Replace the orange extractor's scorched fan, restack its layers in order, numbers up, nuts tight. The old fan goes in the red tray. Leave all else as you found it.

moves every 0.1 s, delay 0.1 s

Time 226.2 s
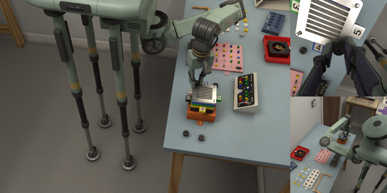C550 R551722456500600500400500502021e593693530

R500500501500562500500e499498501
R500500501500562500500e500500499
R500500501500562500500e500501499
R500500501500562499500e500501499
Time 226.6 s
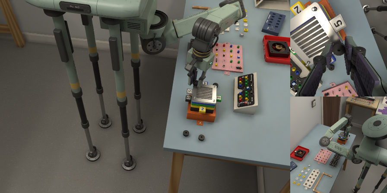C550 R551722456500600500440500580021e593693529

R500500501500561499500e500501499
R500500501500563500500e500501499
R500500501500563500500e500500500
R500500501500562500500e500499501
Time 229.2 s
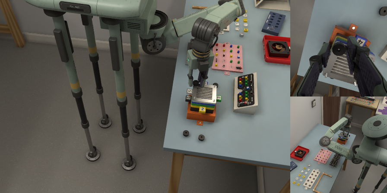C550 R551723456500600500590500543031e589685535

R500500500500438500500e495492505
R500500500500438500500e499499501
R501500500500438500500e500500501
R500500500499438500500e500500501
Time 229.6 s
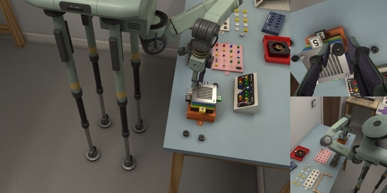C550 R551723456500600500523499597031e588682536

R500500500499446500481e505508497
R500500500500486500500e512520488
R500500499500528500500
R500500500500550500500e512524484
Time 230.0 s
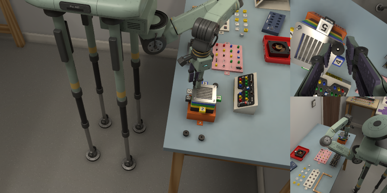C550 R551723456500600500478500597023e591689532

R500500501500556500500e506514490
R500500501501556500500e503506496
R500500501501556500500e500500499
R501500500500556500500e498496503
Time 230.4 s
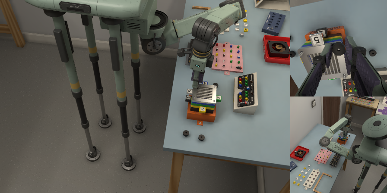C550 R551723456500600500553500585023e593693529

R500500501500556500500e498496502
R500500501500557499500e500500499
R501500500500554499500e501502498
R500500500501533500500
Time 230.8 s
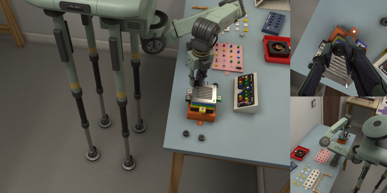C550 R551723456500600500597500522023e593692530

R500500500500513500500
Re499499500
R500500500500502500500
hold
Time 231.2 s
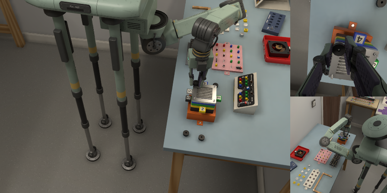C550 R551723456500600500600500504022e593693530

hold
R500500500500501500512
hold
hold
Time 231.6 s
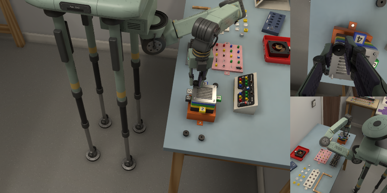C550 R551723456500600500600500503026e593693530

hold
hold
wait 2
R500499500
R500490500
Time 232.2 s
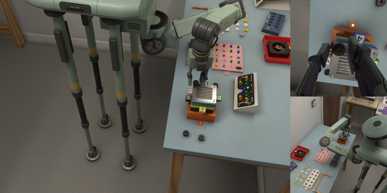C550 R551722456500600500600500502034e593693530

R500480498500498500500
R501476489500486500500
R502480477500473500500
R504486459500461500500
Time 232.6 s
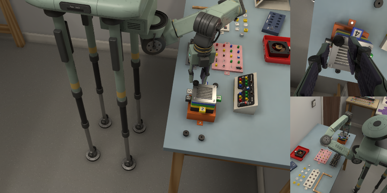C550 R551714451500600500598500522034e590685527

R505493446500454500500e486478460
R505504439500452499500e493497447
R505515437499452499500e498512444
R505528442499455500500e497513453
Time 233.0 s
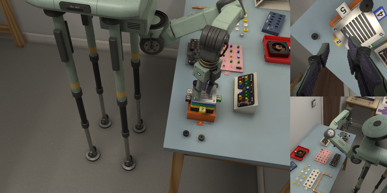C550 R554715427500600501563499578034e586681507

R504539450499459500500e496513463
R503550464499466499500e504526472
R502554477499474499500
R501548488498484500500
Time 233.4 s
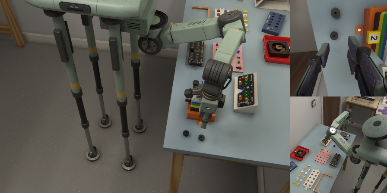C550 R555733411500600501517499599034e586690494

R500535496499493500500
R500518500499498500500
hold
hold
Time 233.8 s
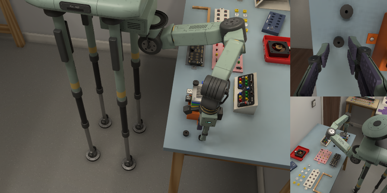C550 R555743410500600500510500599034e588693494

R499500500
R500502500
R500509500
R499515500
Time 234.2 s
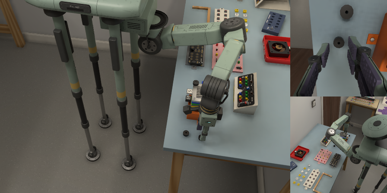C550 R555744410500600500511500599034e588694494

R499518500
R500516501500500500484
R500510501
R500503500
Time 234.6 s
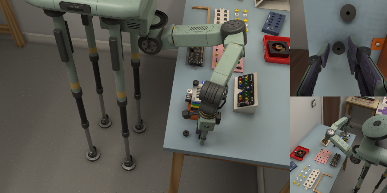C550 R555750411500600500511500599026e589697494

hold
hold
hold
R500500500500500500493
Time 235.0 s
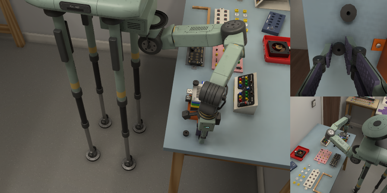C550 R555750410500600500511500599022e589697494

R500500500500500500504
R500498500500499500500
R500490501500492500500
R501480502500482500500
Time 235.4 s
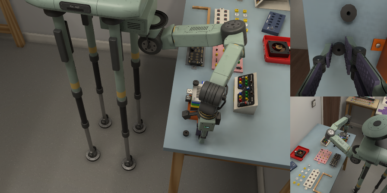C550 R555749411500600500506500600022e589696494

R502470504500466500500e494481506
R503465507500453500500e496486507
R505466510500445500500e497486509
R506470511500444500500e499490510
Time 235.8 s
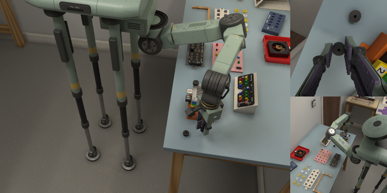C550 R556736413500600500448500586022e587689497

R506473513500442500500e498488512
R506476513500442500500e499491512
R506478514500442500500e498489513
R507480514500443501500e500492512
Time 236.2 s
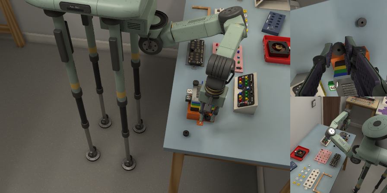C550 R559724419500600500400500509022e586685502

R507482514500442501500e501495511
R507484514500441500500e500494512
R506487514501443500500e499493512
R506487514501442500500e498491514
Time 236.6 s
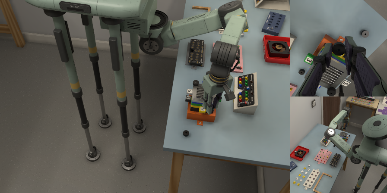C550 R561718425500600500420500441022e586682508

R507489513500442500500e500496512
R507491513500442500500e500497513
R506494513500442500500e501499513
R506497513500442500500e502499512
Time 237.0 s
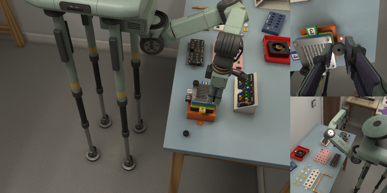C550 R564714430500600500490500400022e586680513

R505502511500442500500e501499513
R505507509500445500500e501499512
R503511506500456500500e503504508
R501512503500470501500e503504505
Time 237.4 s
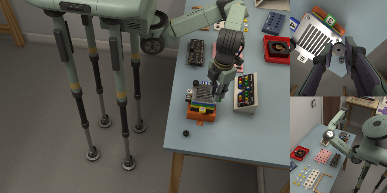C550 R566716434501600500562500421022e587681518

R501508501500484501500
R500503501500494500500
R500500500
R500500500
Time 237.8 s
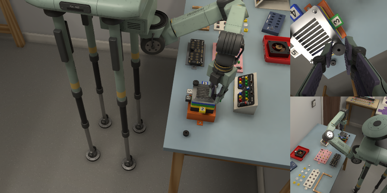C550 R566719435500600500572500431022e587681519

R500500500500498500500
R500501500500488500500
R500503500500479500500
R500504500500483500500
